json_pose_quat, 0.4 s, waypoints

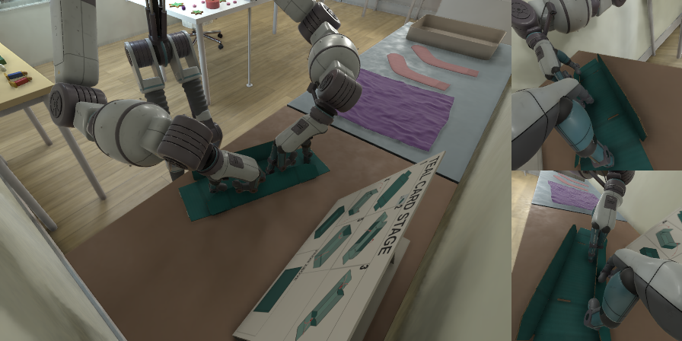R 705 -133 27, -19 -1 -98, 38 92 -8, 26, tips 27 26 134, 25 89 134, 8 54 93. L 704 50 16, 1 2 -100, 8 100 2, 82, tips 22 10 152, 22 -130 152, 9 -54 93. Base. Camera 1135 -379 596, -57 41 -71, 57 82 2
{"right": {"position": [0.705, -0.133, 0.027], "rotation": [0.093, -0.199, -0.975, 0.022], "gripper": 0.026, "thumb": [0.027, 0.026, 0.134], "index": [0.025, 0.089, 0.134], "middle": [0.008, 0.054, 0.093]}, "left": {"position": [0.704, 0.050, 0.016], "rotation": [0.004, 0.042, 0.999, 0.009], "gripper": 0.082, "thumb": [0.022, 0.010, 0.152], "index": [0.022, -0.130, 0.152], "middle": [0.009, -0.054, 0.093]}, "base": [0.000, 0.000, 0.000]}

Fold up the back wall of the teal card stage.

{"right": {"position": [0.697, -0.134, 0.053], "rotation": [0.098, -0.192, -0.976, 0.026], "gripper": 0.024, "thumb": [0.022, 0.026, 0.132], "index": [0.025, 0.089, 0.135], "middle": [0.009, 0.054, 0.093]}, "left": {"position": [0.706, 0.052, 0.000], "rotation": [0.002, 0.031, 0.999, 0.029], "gripper": 0.067, "thumb": [0.024, 0.006, 0.153], "index": [0.018, -0.131, 0.151], "middle": [0.009, -0.054, 0.092]}}
